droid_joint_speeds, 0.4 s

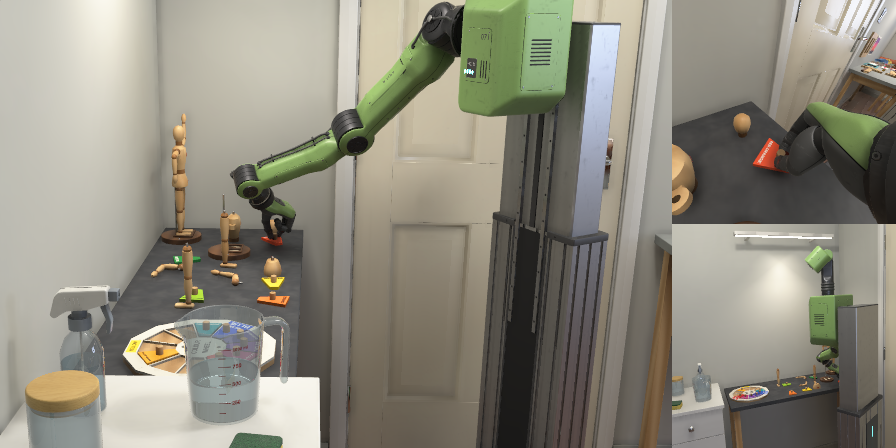R joints 22 34 39 -99 165, 304 -574 41, -6 -37 -93, -100 3 5, 1, tips 15 35 124, 16 59 125, 7 43 69, -10 40 61. Torso joints 847. Base. Camera 1263 1342 651, -50 -83 -26, -86 51 2

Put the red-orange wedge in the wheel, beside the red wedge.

[-0.27, 0.03, 0.64, -0.26, -0.18, 1.00, 0.000, 0.000, 0.000, 0.000, 0.000, 0.000, 0.000, 0.000, -0.009, 0.000, 0.003, -0.008, 0.000, 0.000, 0.000, 0.000]
